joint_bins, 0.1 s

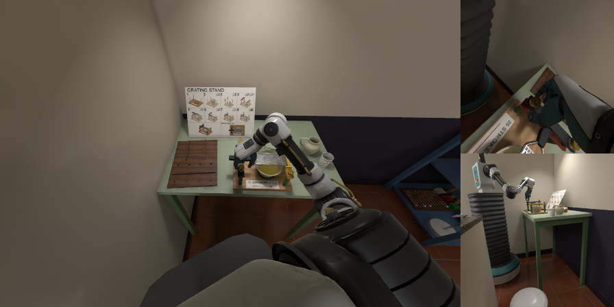R joints 11 41 119 79 -97 -45, 387 -258 1020, 0 1 -100, 21 98 1, 22, tips 15 22 124, 15 74 126, 6 44 74, -10 40 66, -22 39 59. Torso joints 448. Base. Head -26 49. Camera 60 -37 1548, 60 -29 -75, -43 -90 0

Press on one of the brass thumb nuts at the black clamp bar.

129 128 126 128 127 127 51 128 128 128 127 128 128 128 128 128 128 128 128 128 128 128 128 128 128 128 128 128
